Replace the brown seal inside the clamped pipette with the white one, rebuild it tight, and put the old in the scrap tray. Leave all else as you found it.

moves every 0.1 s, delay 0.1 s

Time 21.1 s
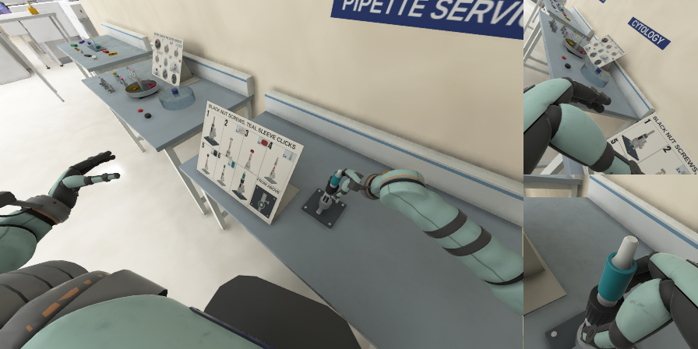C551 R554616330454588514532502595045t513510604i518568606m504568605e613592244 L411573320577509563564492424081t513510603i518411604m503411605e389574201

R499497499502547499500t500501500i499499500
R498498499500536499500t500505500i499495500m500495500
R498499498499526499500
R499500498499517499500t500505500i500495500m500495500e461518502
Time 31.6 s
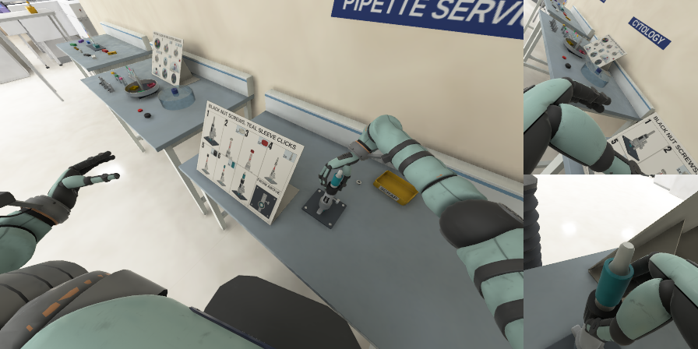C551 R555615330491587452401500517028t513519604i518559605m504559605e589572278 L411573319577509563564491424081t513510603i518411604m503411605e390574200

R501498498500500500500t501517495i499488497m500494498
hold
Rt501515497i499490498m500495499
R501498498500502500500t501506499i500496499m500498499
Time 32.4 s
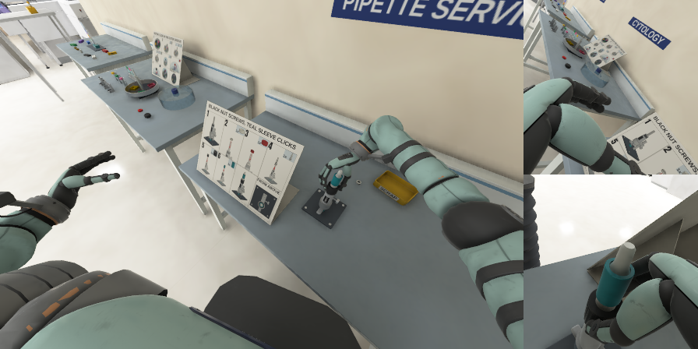C551 R555615330490588453402500519030t512518604i518561605m503561605e590573277 L411573319577509563564491424081t513510603i518411604m503411605e390574200

R502499498500530500500t501496500i500504500m500505500
R503499497500543500500t500494500i500506500m500506500
R504499496500553500500
R504499495500558500500
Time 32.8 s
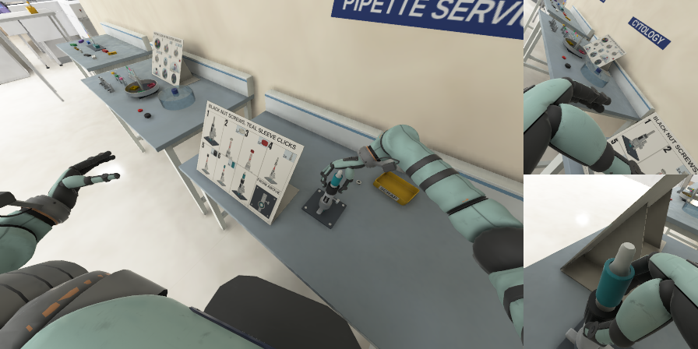C551 R555615330472588461420501559039t513514604i518565605m503565605e604579265 L411573319577509563564491424081t513510603i518411604m503411605e390574200

R502499495501559500500t500499500e530508455
R500499495501557501500e516512466
R498498495501555501500e500520480
R497499496501556500500
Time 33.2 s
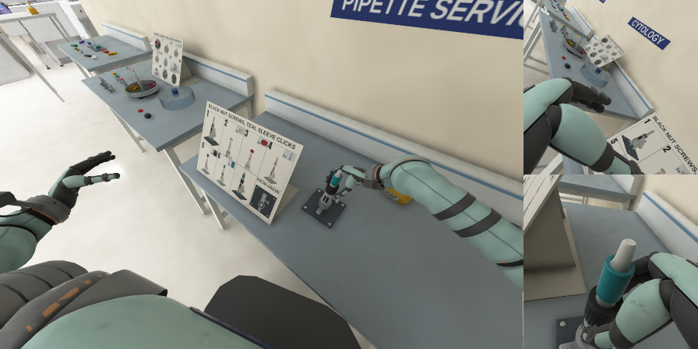C551 R555615330453588496494502600045t513510604i518568605m503568605e617583247 L411573320577509563564492424081t513510603i518411604m503411605e389574201

R498498498501559500500
R499497499502554500500
R499498499501546499500t500502500i500499500m500499500
R499499498500535499500t500505500i500495500m500495500
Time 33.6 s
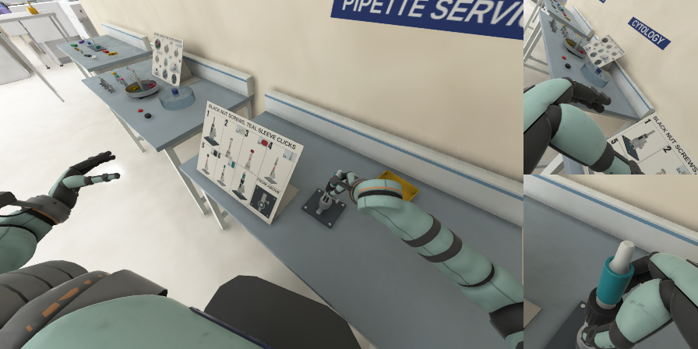C551 R554615330461587530563501578045t513511604i518568605m503568605e605597248 L411573320577509563564492424081t513510603i518411604m503411605e390574201

R499499498500525498500t500505500e449529505
R500500499499517498500t500505500i500495500m500495500e456524500
R500500499499510499500t500504500i500495500m500495500
R500500499500503499500t500504500i500495500m500495500e486507498
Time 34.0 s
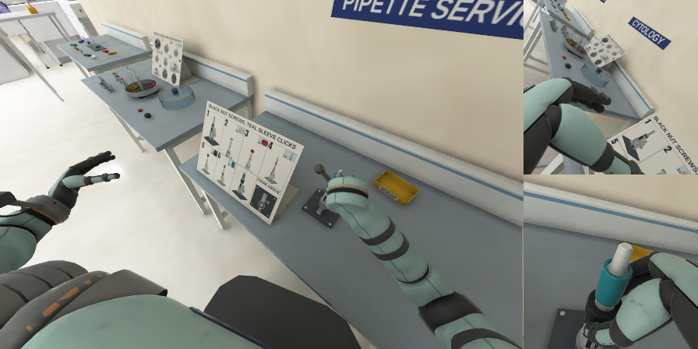C551 R555615330479587545591501541037t513514604i518564605m503564605e585609250 L411573319577509563564491424081t513510603i518411604m503411605e390574201

R501500499500497499500t500504500i500495500m500495500e496504496
R501499499499491500500t500499500i500499500m501500500e511497497
R501499499500485500500t500507499i499495499m501498499
R501499500500476500500t500514496i499490497m501496498
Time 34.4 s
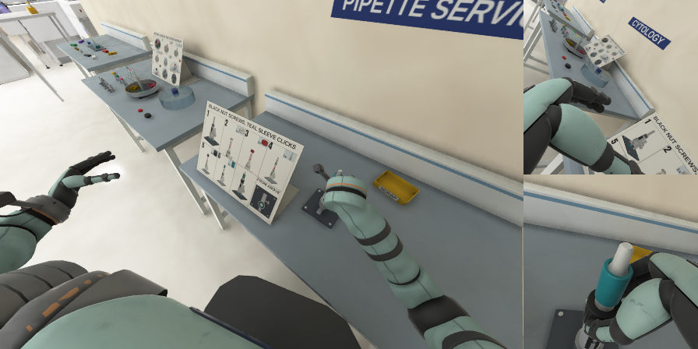C551 R555615330480587544591500541030t513517605i518560606m503560606e584611249 L411573319577509563564491424081t513510603i518411604m503411605e390574201

R502499501500466500500t501519495i499487496m500493498
R502500501499456500500
R502500501499447500500i500487497m500492499
R502499501499442501500m500492498
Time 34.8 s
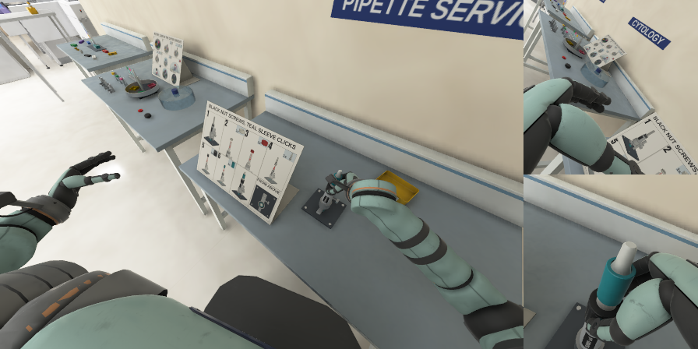C551 R555615330462588529561500579028t513520604i518560605m503560605e604600245 L411573320577509563564491424081t513510603i518411604m503411605e390574201

R501499502499441501500
R501499503500442501500e505474520
R500498503500442502500
R498497503500441502500
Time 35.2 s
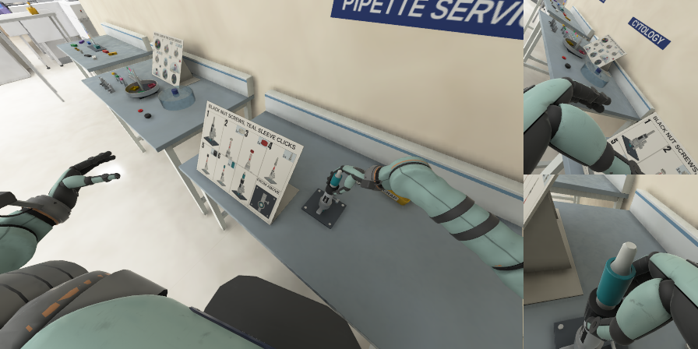C551 R555615330454588494489501599027t514520604i518560605m503560605e615584248 L411573320577509563564492424081t513510603i518411604m503411605e389574201

R497497502500441501500
R497496501500447501500
R497495500500456500500
R498494499500469499500
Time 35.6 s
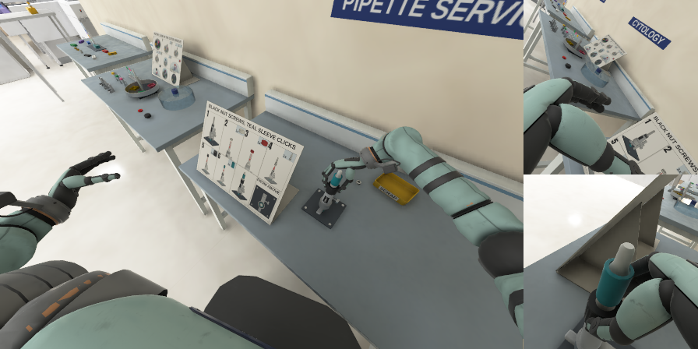C551 R555615330476587457412500548027t514519604i518559605m503560605e601577269 L411573319577509563564491424081t513510603i518411604m503411605e390574200

R499495499500481499500
R500495498500490500500
hold
hold
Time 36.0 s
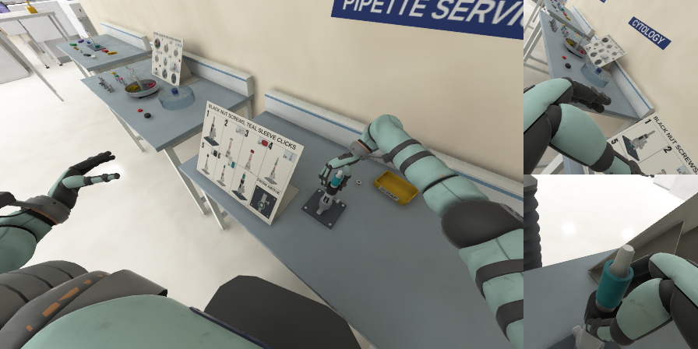C551 R555614330491587452401500517028t512519604i518559605m503560605e589572277 L411573319577509563564491424081t513510603i518411604m503411605e390574200

R501497499500502499500t502516496i499489497m501493498
R501499499500503500500t501507499i500495499m500497499
R501499499501505500500t500499500i500501500m500501500
R501499499500509500500
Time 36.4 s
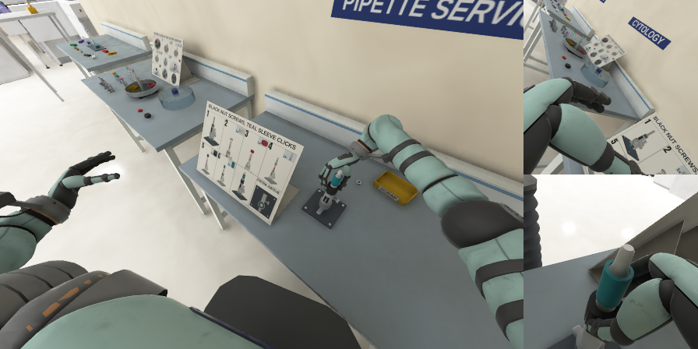C551 R555615330491587452402500519028t512519604i518559605m503560605e590572277 L411573319577509563564491424081t513510603i518411604m503411605e390574200

R502499499500520500500t500499500i500502500m500502500
R503500498500533500500t500498500i500502500m500502500
R504500496500545500500t500497500i500504500m500504500
R504499495500554500500t501493500i500507500m500506500
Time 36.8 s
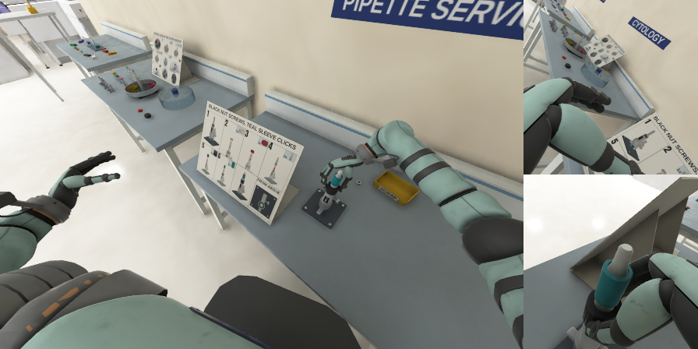C551 R555615330478588457412501547033t512516604i518561606m503562605e600577269 L411573319577509563564491424081t513510603i518411604m503411605e390574200

R503499495501558500500t501495500e538514448
R501500495501559500500e527510457
R499499495501557501500e513511470
R498499495501555501500e497521483
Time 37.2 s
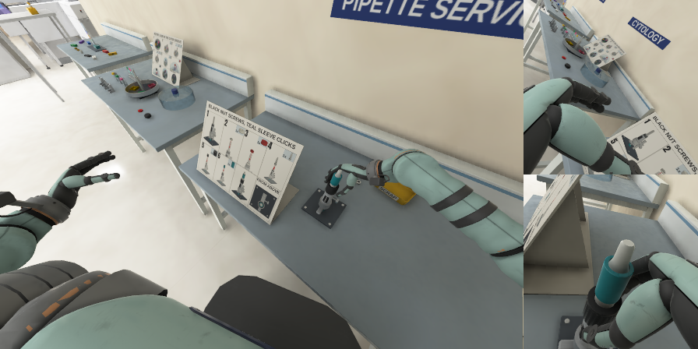C551 R555615330456588483466502594044t512511604i518567606m503567605e616582249 L411573319577509563564492424081t513510603i518411604m503411605e389574201

R498498496501557501500e480532497
R499498498501558500500e464538510
R499497499501553499500
R499498499501545499500t500503500i499498500m501497500
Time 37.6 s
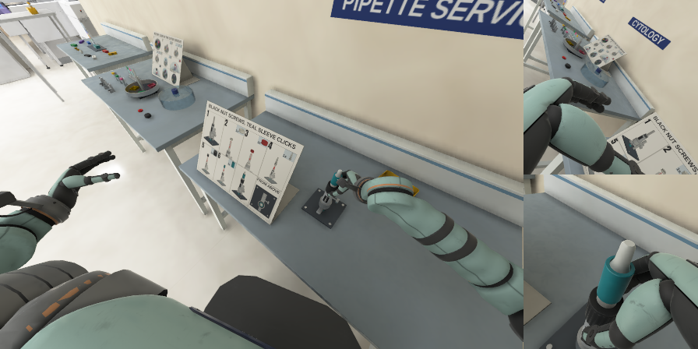C551 R554615330457587522548501587045t513511604i518568606m503568605e609594246 L411573319577509563564492424081t513510603i518411604m503411605e390574201

R499499498500533499500t500506500i499495500m501495500
R499499498499523498500m500495500e451527504
R500500499499515498500t500505500i500495500m500495500e459522500
R500501499499508499500t500504500i500494500m500495500
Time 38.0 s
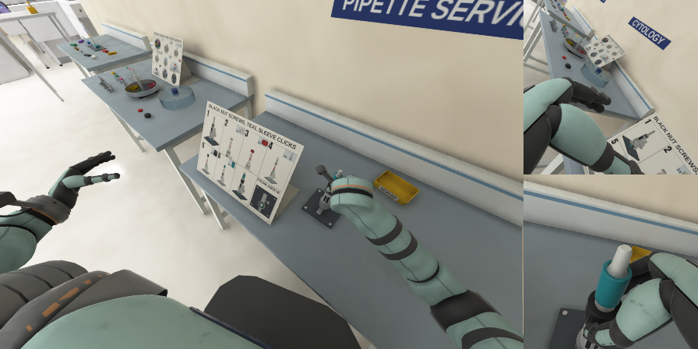C551 R555614330479587545591501542037t513515604i517565606m504564605e589608250 L411573319577509563564491424081t513510603i518411604m503411605e390574201

R500500499499502499500t500504500i500494500m500495500e488506498
R501500499500497499500t500504500i500494500m500497500e498503496
R501499499500490500500t500502499i500497499m500498499
R501499499500483500500t501510498i500493498m500497499
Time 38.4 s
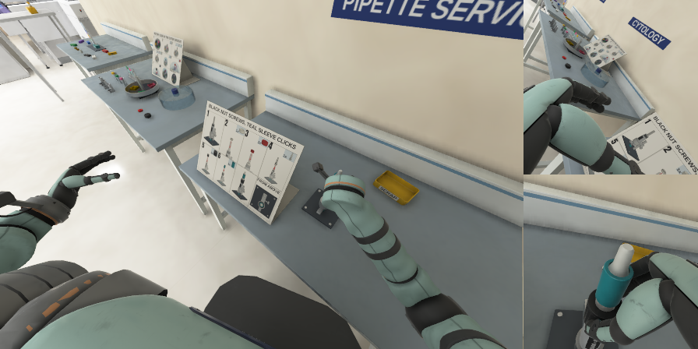C551 R555615330482587545593500538030t513517605i517560606m503560606e582611249 L411573319577509563564491424081t513510603i518411604m503411605e390574201

R502499500500474500500t501517496i500489497m500494498
R502499501500464500500t501518496i500487497m500493498
R503500501499453500500t501518496i500487497m500492498
R502500501499445500500t500518495
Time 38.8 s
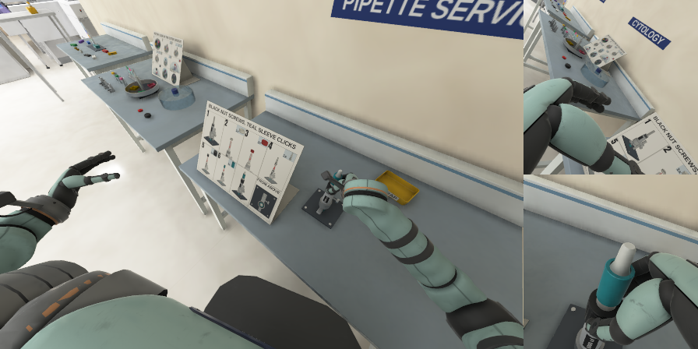C551 R555615330469588537577500564028t513519604i518560605m503560605e600603246 L411573319577509563564491424081t513510603i518411604m503411605e390574201

R502500502499442501500
R501499503499441501500i499486496
R501499503500442501500
R500498503500442502500e483488535
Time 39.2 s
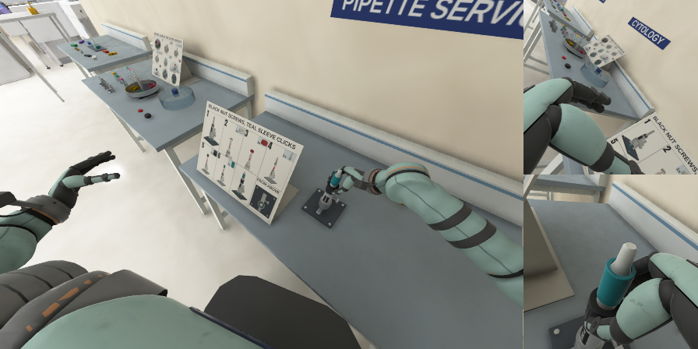C551 R554615330453588496495501600027t513520604i519560605m503560605e615585246 L411573319577509563564492424081t513510603i518411604m503411605e389574201

R499497503500441501500
R498497502500442501500
R498496501500449501500
R498495500500458501500
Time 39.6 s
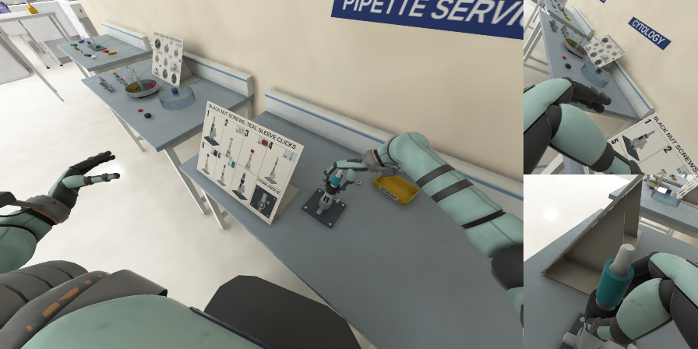C551 R555615330471587461420501561027t513519604i518559605m503560605e605579265 L411573319577509563564491424081t513510603i518411604m503411605e390574201

R498495499500471500500
R499495499501483499500
R500495499500492499500
R500495499500497500500
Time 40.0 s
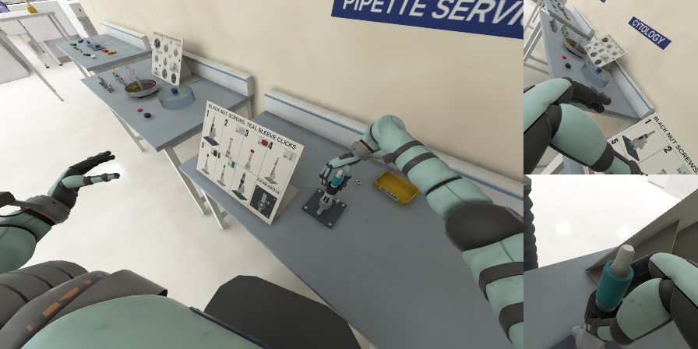C551 R555614330490588453402500519027t513519604i518559605m503560606e591572277 L411573319577509563564491424081t513510603i518411604m503411605e390574200

hold
hold
R501497499500501500500t501510498i499493499m501495499
R501499499500503500500t500501500i500499500m500499500
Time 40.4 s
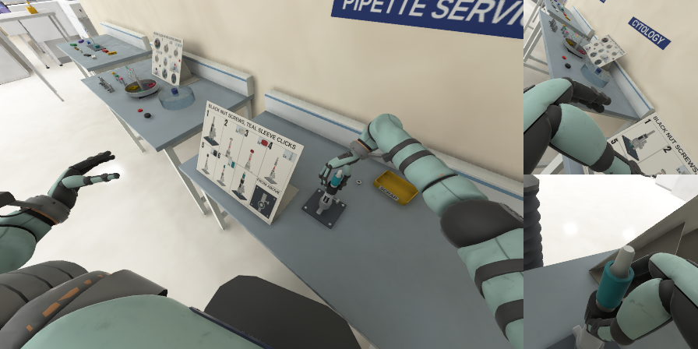C551 R554614330492587452401500517027t512519604i518559605m503560606e589572278 L411573319577509563564491424081t513510603i518411604m503411605e390574200

R501499499500505500500t500499500i500501500m500501500
R501499499500509500500t500499500i500501500m500502500
R502500499500520500500t500498500i500502500m500502500
R503500498500532500500t500498500i500503500m500503500
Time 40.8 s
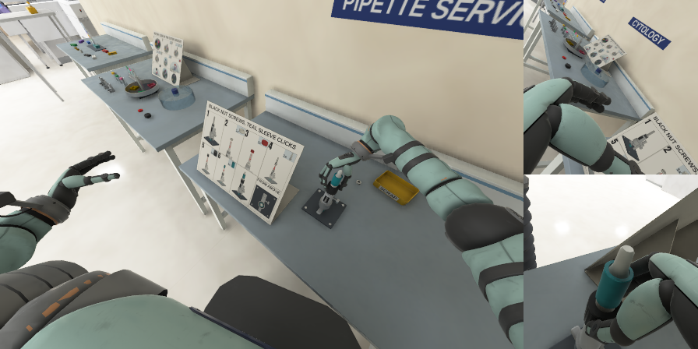C551 R555614330488588453403500525031t512517604i518561606m503561606e592573276 L411573319577509563564491424081t513510603i518411604m503411605e390574201

R504500496500545500500t501493500i500508500m500507500
R504499495500555500500t501494500
R503499495501558500500t501496500i500505500m500504499
R502499495501558500500e527508457
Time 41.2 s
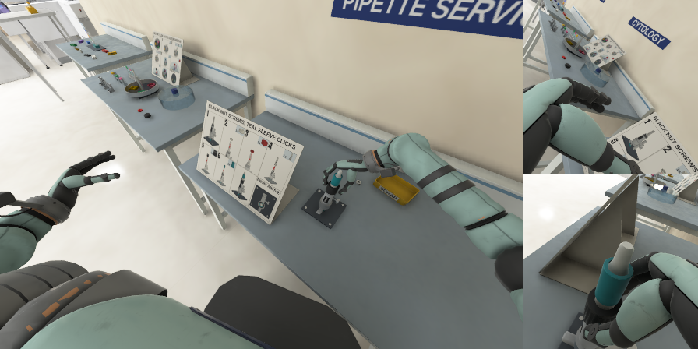C551 R555615330464588469438502578042t512512605i518567606m503567606e610581258 L411573319577509563564491424081t513510603i518411604m503411605e389574201

R499499494501557501500e512513469
R498499495501556501500e497522483
R498499497501557501500e481531497
R499498498501558500500
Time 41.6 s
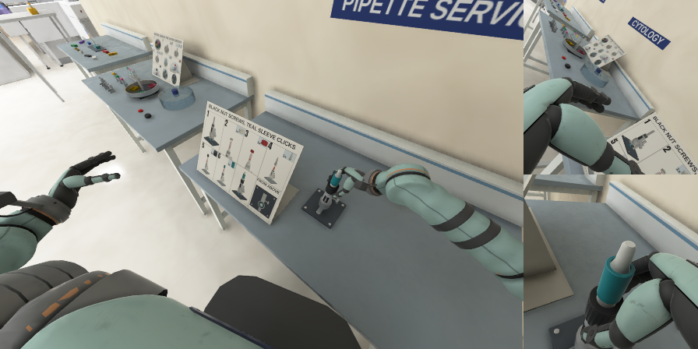C551 R555615330453588503508501600045t513511605i518568606m503568605e616586245 L411573320577509563564492424081t513510603i518411604m503411605e389575201

R499497498501552499500
R499498499501544499500t500503500i499498500m501498500
R498499499500534499500t500506500i499495500m501495500
R498499498499524498500e449529504
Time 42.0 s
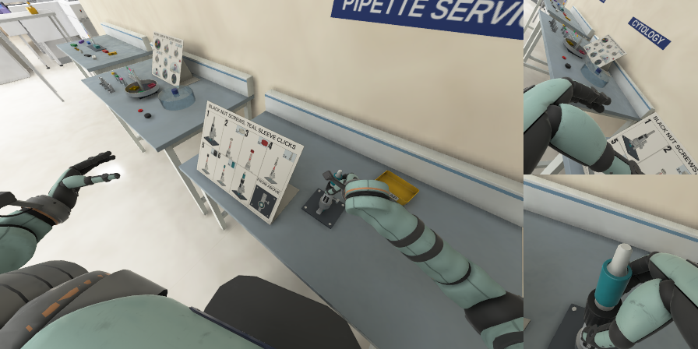C551 R555614330471587540581501558044t513511605i518568606m503568605e599601249 L411573319577509563564491424081t513510603i518411604m503411605e390574201

R500500498499515498500t500505500i500495500m500495500e458523499
R501501499499508499500t500504500i500494500m500495500
R501500499499502499500t500504500i500494500m500495500e489506498
R501500499500496499500t500504500i500494500m500495500e498503496
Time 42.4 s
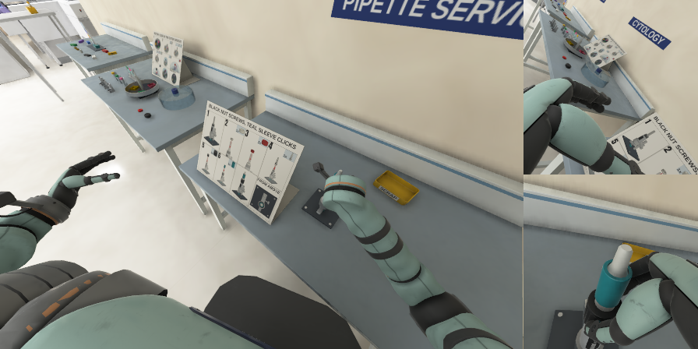C551 R555614330482587546593501536033t513517605i517562606m504562605e583610250 L411573319577509563564491424081t513510603i518411604m503411605e390574201

R501499500500490499500t500502500i500497500m500499500e514496496
R501499500500484500500t500509498i500493498m500498499
R502500500500474500500t501517496i500488497m500496499
R502500501500464500500t501520495i500486496m500494498
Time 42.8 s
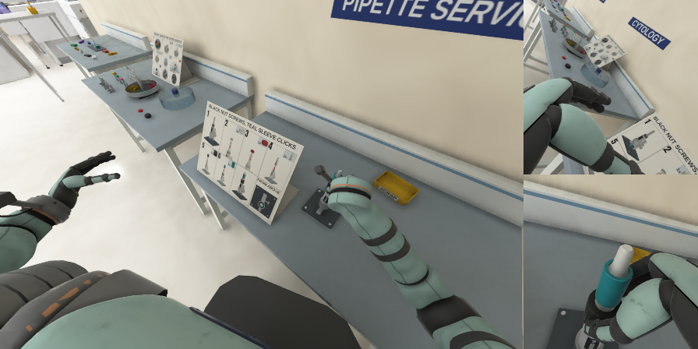C551 R555615330477587543588500548030t513517605i518560606m504560605e588609249 L411573320577509563564491424081t513510603i518411604m503411605e390574201

R503500501499453500500t501519495i499485496m500493498
R502500501498445501500
R502500502499441501500m500492498
R502499502500441501500e519467509
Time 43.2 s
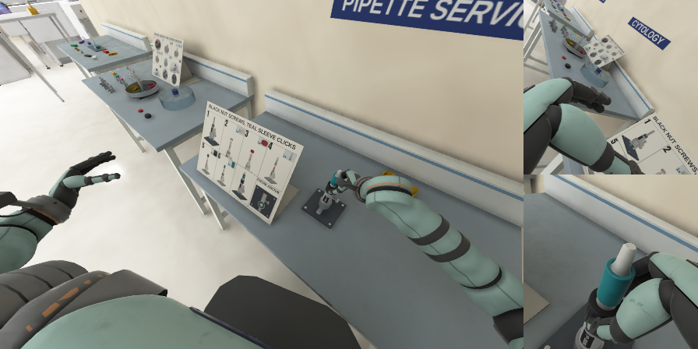C551 R554615330456588517538501592027t513520604i518560606m504560605e611594244 L411573320577509563564492424081t513510603i518411604m503411605e390575201

R501499503500442501500
R500498503500442501500
R499497503500441501500
R498497502500442501500
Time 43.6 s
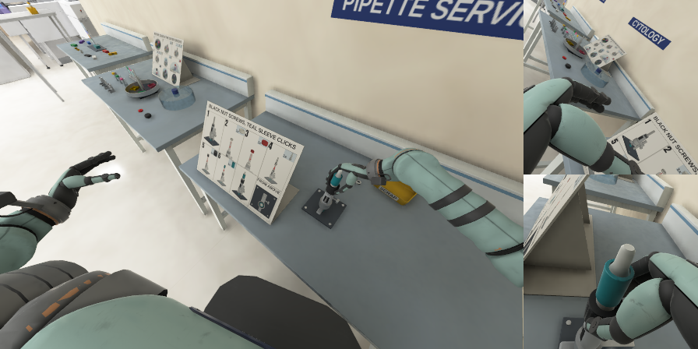C551 R555615330458588477453501588027t514519604i517559606m503560605e613582253 L411573320577509563564491424081t513510603i518411604m503411605e390574201

R497496501500449501500
R497495500500459500500
R498495499500472500500
R499497499500483500500
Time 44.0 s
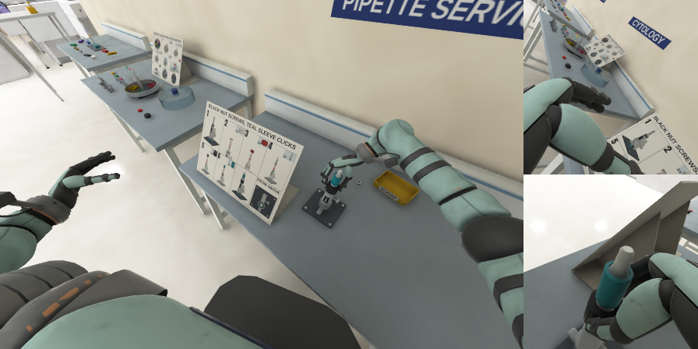C551 R555614330481587455408500538027t513519604i517559606m503560605e595574274 L411573319577509563564491424081t513510603i518411604m503411605e390574200

R500498498500492499500
Rt500519495i500486496m501493498
hold
R501499499
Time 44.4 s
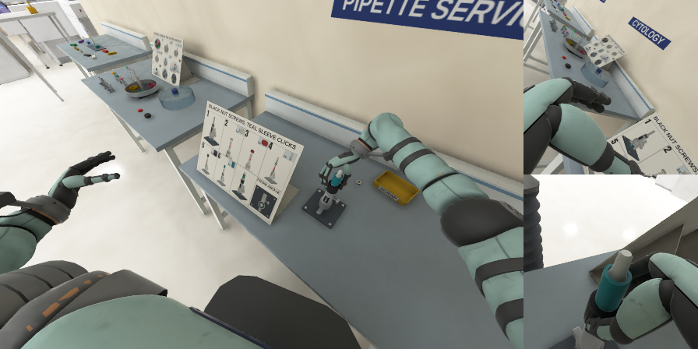C551 R555613330492587452401500517027t513519605i517559606m503559605e589571278 L411573319577509563564491424081t513510603i518411604m503411605e390574201

hold
hold
R500494499
R501488499500501500500
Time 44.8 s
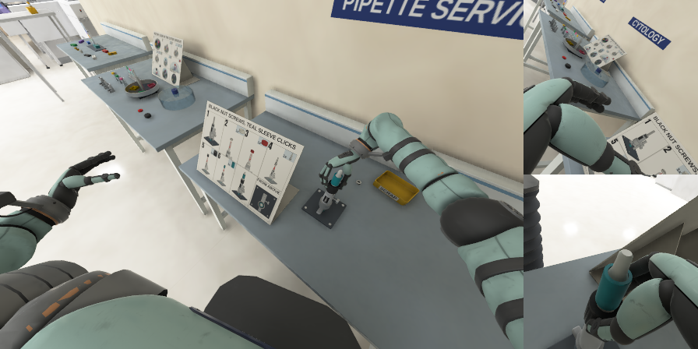C551 R555613330492587452401500517027t512519605i518558605m504560605e589571278 L411573319577509563564491424081t513510603i518411604m503411605e390574201

R501483499500507500500
R502479498500513500500
R502475498500517501500
R502474498500519501500
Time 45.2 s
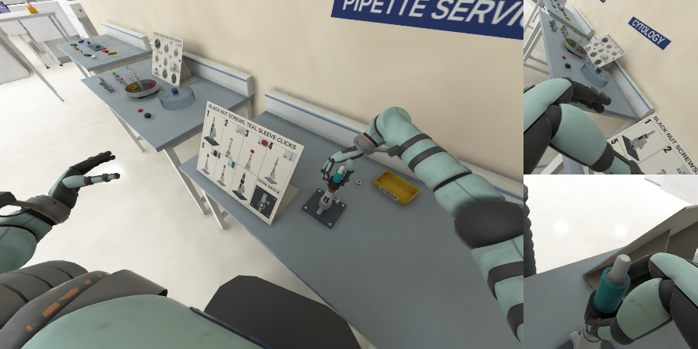C551 R555607330488587453404501526027t512519605i518558605m504560605e595570276 L411573319577509563564491424081t513510603i518411604m503411605e390574201

R502474498500519500500
R502475498500518500500
R505479496500518501500
R510484493500518501500
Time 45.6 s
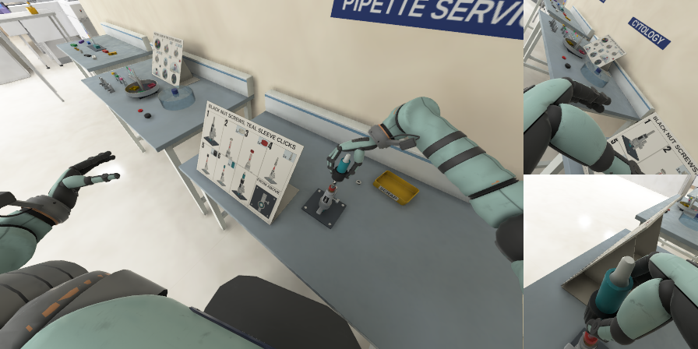C551 R555596330475588459415501553027t512519605i518558605m504560605e605568269 L411573319577509563564491424081t513510603i518411604m503411605e390574201

R521493487500518500500
R531502481500518500500
R536508479500519501500
R536511479500519501500t503519495
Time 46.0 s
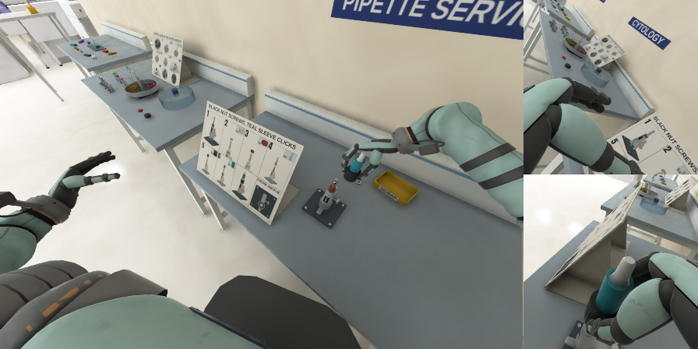C551 R563593326465588467433500574027t512519605i518558605m504560605e617569256 L411573319577509563564491424081t513510603i518411604m503411605e390574201

R532515480500518500500
R527521483500517500500
R523531486500514500500
R520539488499511500500
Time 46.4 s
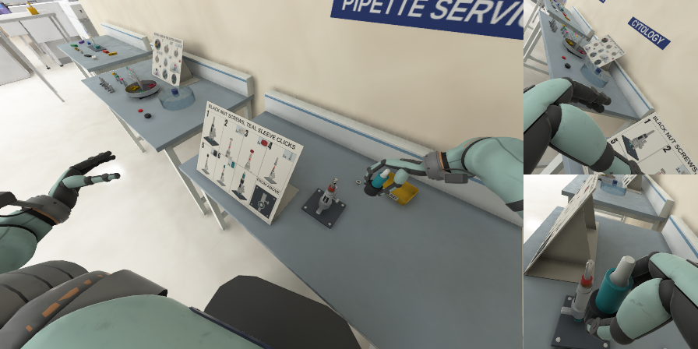C551 R577601318456588479456500590027t513519605i518558605m504559605e626572237 L411573320577509563564492424081t513510603i518411604m503411605e389574201

R514546491499510500500e496525478
R509550494500509500500e492528483
R505552496500509499500
R505550496500509499500
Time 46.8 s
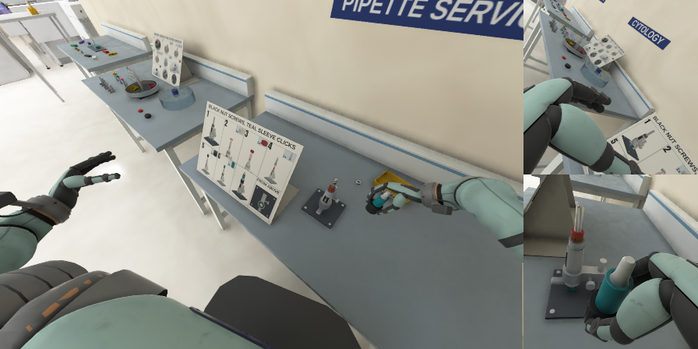C551 R583621315453587486471500596027t513519605i518558605m504559605e625582228 L411573320577509563564492424081t513510603i518411604m503411605e389575201

R504542496501507500500
R503533497501505500500
R501526499
R500521499
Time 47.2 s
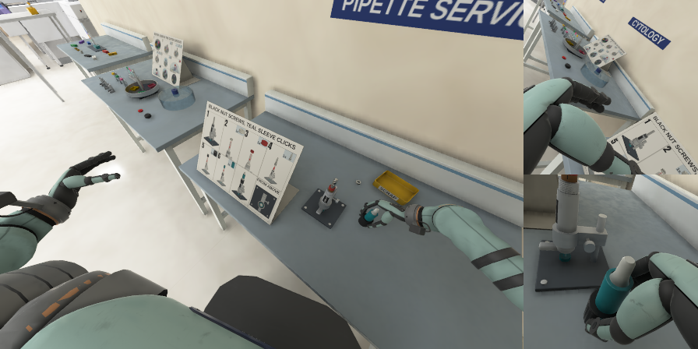C551 R585639314452587491481500598027t513519605i518558605m504559605e620592223 L411573320577509563564492424081t513510603i518411604m503411605e390574201

R500511500
R500502500
hold
hold
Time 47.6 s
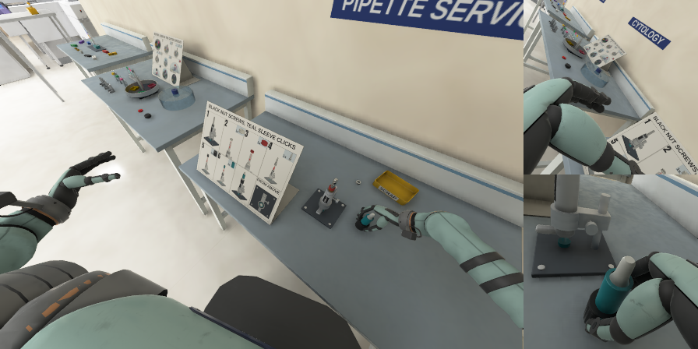C551 R585647314452587491482500598027t513519605i518558605m504559605e618595224 L411573320577509563564491424081t513510603i518411604m503411605e390574201

R500499499
R500500499
R500501500
R500502500
R500502499
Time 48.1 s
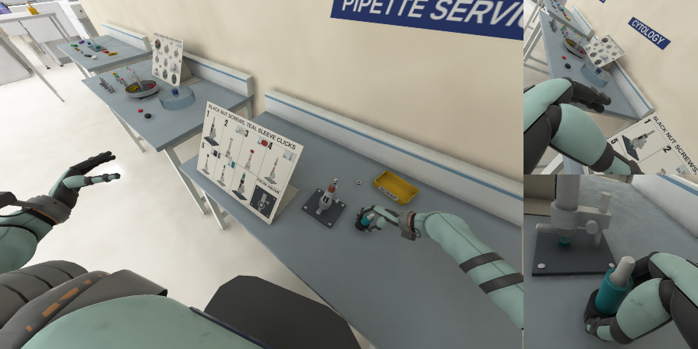C551 R585647314452587491482500598027t513519605i518558605m504559605e618595224 L411573320577509563564492424081t513510603i518411604m503411605e390575201

R500501499
R500501500
R500502500
R500502499
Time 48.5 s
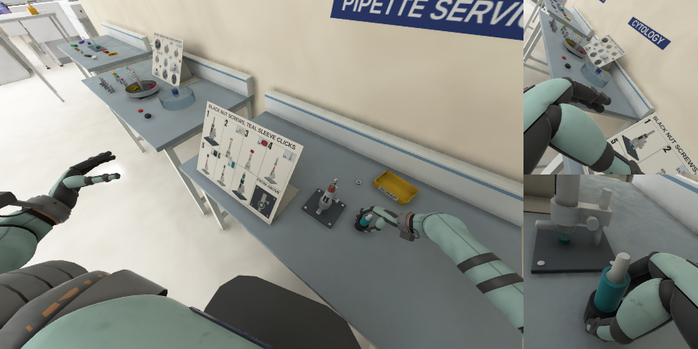C551 R585649314452587491482500598027t513519605i518558605m504559605e618596224 L411573320577509563564492424081t513510603i518411604m503411605e390575201

R500501499
R500501500
R500502500
R500503499
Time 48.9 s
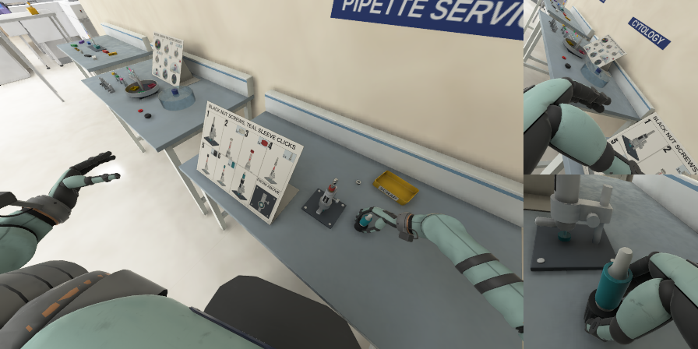C551 R585650314452587491482500598027t513519605i518558605m504559605e617596224 L411573320577509563564491424081t513510603i518411604m503411605e390575201

R500498499
hold
hold
R500499500
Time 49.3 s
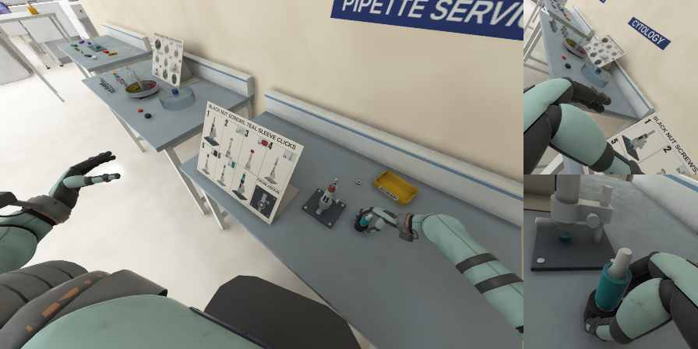C551 R585650314452587491482500598027t514519605i518558605m504559605e617596224 L411573320577509563564491424081t513510603i518411604m503411605e390575201

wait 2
Rt500512497i499492498m500496499
Rt500502500i500499500m500499500
Rt500499500i500501500m500501500
Rt500499500i500502500m500502500
Rt500499500i500502500m500503500
Rt500498500i500502500m500503500
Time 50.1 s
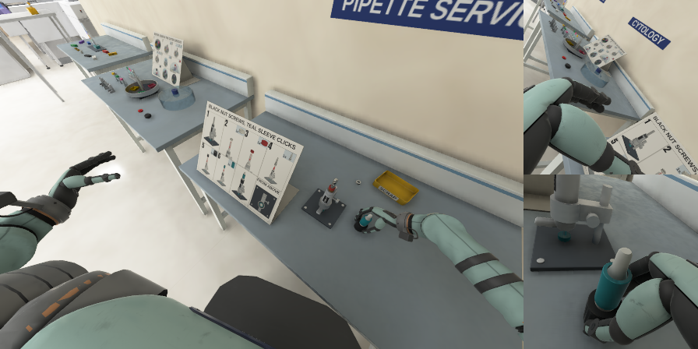C551 R585650314452587491482500598031t514517605i518560606m504560605e617596224 L411573320577509563564492424081t513510603i518411604m503411605e390575201

Rt500493500i500508500m500507500
Rt499489500i500512500m500511500
Rt499491500i500510500m500509500
hold
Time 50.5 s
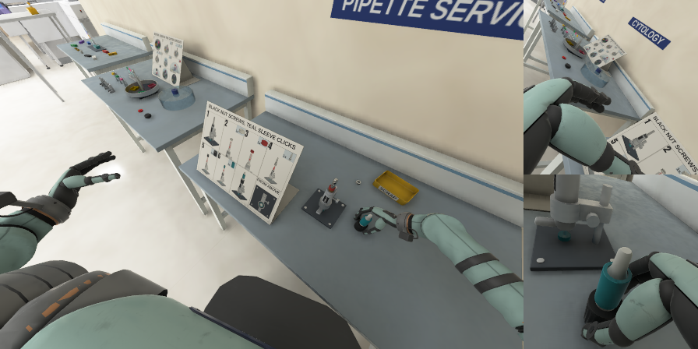C551 R585650314452587491482500598043t514511605i518567606m504567605e617596224 L411573320577509563564492424081t513510603i518411604m503411605e390574201

hold
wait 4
R500498499
R500495499
R502487500
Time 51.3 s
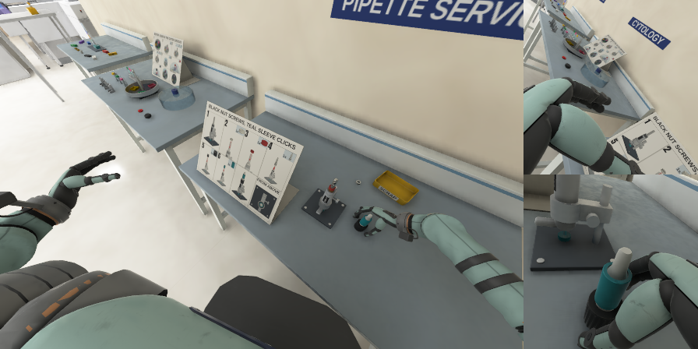C551 R585650314452587491482500598054t513506605i518573606m504572605e617596224 L411573320577509563564492424081t513510603i518411604m503411605e390574201

R506480501
R512476502
R516474503t500503500i500497500m500496500
R515472503500501499500t500509500i500491500m500490500
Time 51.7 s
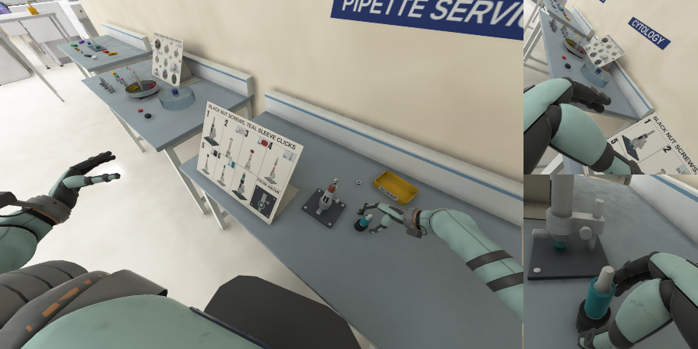C551 R588643314452587492482500598054t513506605i518573606m504572605e620592224 L411573320577509563564492424081t513510603i518411604m503411605e390574201

R510467502500502496500t500510500i500490500m500495500
R502459502500504493500i500496500m500495500
R495453502501506491500t500503500i500496500m500497500
R490450503501507489500m500499500
